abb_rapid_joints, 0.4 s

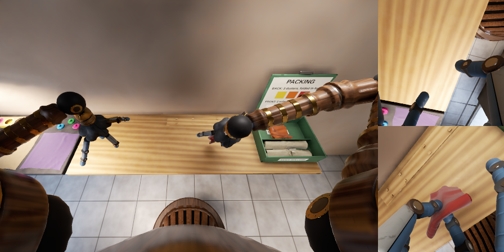R joints 49 93 -121 145 -140 76 107, 495 -169 208, 41 0 -91, -91 0 -41, 0, tips 0 -9 179, 115 0 177, 0 11 179, -116 0 177. L joints 89 74 -101 131 -109 91 -77, 461 415 207, 0 -1 -100, -50 -86 0, 79, tips 0 50 179, 146 0 157, 0 -49 179, -146 0 157. Torso joints 462. Base. Head 0 56. Camera 107 1 875, 56 0 -83, 0 -100 0
T_ROB_R: MoveAbsJ [48.8,92.8,-121.0,145.0,-139.8,76.2,107.0], vmax, fine, tool0;
T_ROB_R: g_MoveTo 0.1;
T_ROB_R: Set_thumb [0.0,-9.1,178.8];
T_ROB_R: Set_index [115.2,0.0,177.1];
T_ROB_R: Set_middle [-0.3,10.5,178.6];
T_ROB_R: Set_ring [-115.9,0.1,177.1];
T_ROB_L: MoveAbsJ [89.0,74.4,-101.4,130.8,-109.1,91.4,-77.1], vmax, fine, tool0;
T_ROB_L: g_MoveTo 79.4;
T_ROB_L: Set_thumb [0.0,49.6,178.8];
T_ROB_L: Set_index [145.8,0.0,157.4];
T_ROB_L: Set_middle [0.1,-49.5,179.0];
T_ROB_L: Set_ring [-146.2,-0.1,157.4];
Set_torso [462.5];
Set_base [0.0,0.0,0.0];
Set_head [-0.1,56.0];

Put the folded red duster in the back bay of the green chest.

T_ROB_R: MoveAbsJ [58.6,98.2,-121.8,144.4,-141.2,67.3,100.4], vmax, fine, tool0;
T_ROB_R: g_MoveTo 0.0;
T_ROB_R: Set_thumb [0.0,6.2,169.3];
T_ROB_R: Set_index [115.2,0.0,177.5];
T_ROB_R: Set_middle [-0.3,-12.2,164.1];
T_ROB_R: Set_ring [-115.9,0.1,177.3];
T_ROB_L: MoveAbsJ [88.9,74.7,-100.9,131.0,-108.6,91.7,-76.9], vmax, fine, tool0;
T_ROB_L: g_MoveTo 79.6;
T_ROB_L: Set_index [146.1,0.0,157.1];
T_ROB_L: Set_middle [0.1,-49.6,179.0];
T_ROB_L: Set_ring [-145.6,-0.1,157.2];
Set_torso [457.9];
